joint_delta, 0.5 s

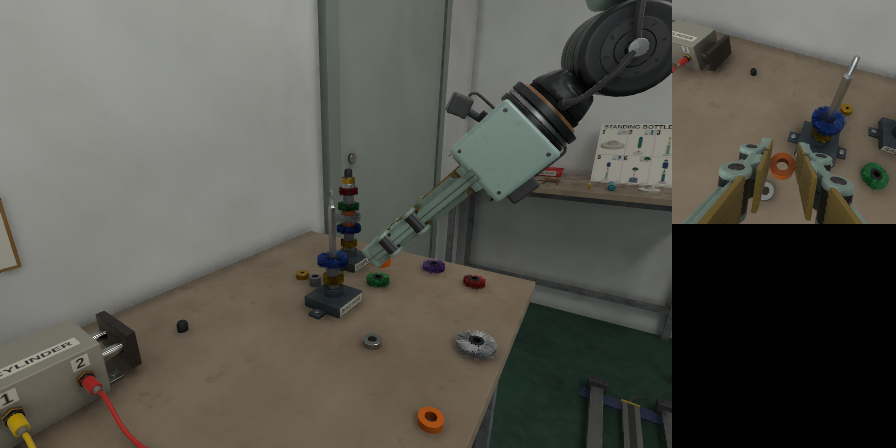R joints 62 36 140 102 43 6, 496 -389 161, 68 15 -71, 21 -98 -1, 28. Torso joints 164. Camera 266 49 351, 56 -77 -30, -81 -58 -2

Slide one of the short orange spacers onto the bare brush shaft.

R406408482657428629472
